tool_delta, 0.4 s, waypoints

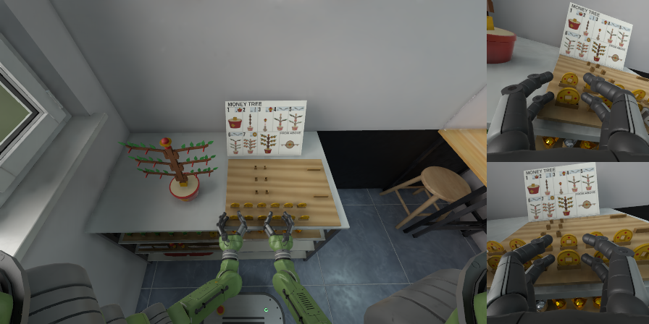R 148 840 352, -1 9 100, 100 7 0, 45, tips 18 -30 146, 18 30 146, -18 30 147, -18 -30 146. L -47 840 352, 2 9 100, 97 -23 0, 46, tips 18 31 147, 18 -31 147, -18 -31 147, -18 31 147. Base. Head 0 52. Camera 888, 0 79 61, 100 0 0

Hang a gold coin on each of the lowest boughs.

R501500499500500500489t500504500i500493499m500492499r500507499 L502502500499500500486t500492499i500508499m500508499r500491499 B500499500 E498501
